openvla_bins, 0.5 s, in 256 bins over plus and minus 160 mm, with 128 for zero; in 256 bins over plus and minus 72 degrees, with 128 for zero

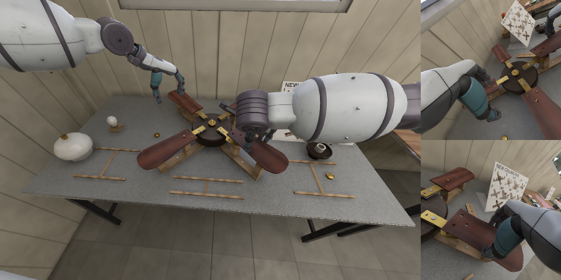R 177 10 587, 0 66 76, 77 -49 42, 68, tips 22 15 154, 30 100 155, 6 106 155. L -169 -190 629, 0 67 75, -76 49 -44, 78, tips 21 -9 153, 30 -107 155, 6 -108 154. Base. Camera 620, 0 -66 -75

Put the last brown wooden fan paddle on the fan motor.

121 128 130 128 127 127 114 128 128 128 128 128 128 128 128 128 128 128 128 128 128 128 168 128 128 128 128 128 128 128 128 128 128 128 128
